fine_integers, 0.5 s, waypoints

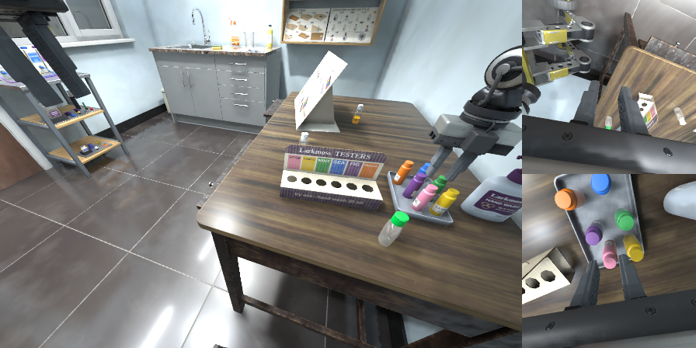R 521 -327 114, 0 0 -100, -24 -97 0, 26. L 318 295 313, -2 -26 -97, 100 -2 -2, 26. Base. Camera 124 15 376, 77 14 -63, 18 -98 0
52091,-32680,11371,-31148,3819,20,2629,31764,29536,31269,21036,20734,-2978,2593,0,0,0

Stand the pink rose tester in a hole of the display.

51494,-32425,10367,-31251,3694,-21,2629,31635,29740,31307,21089,20777,-3014,2593,-21,1,-1
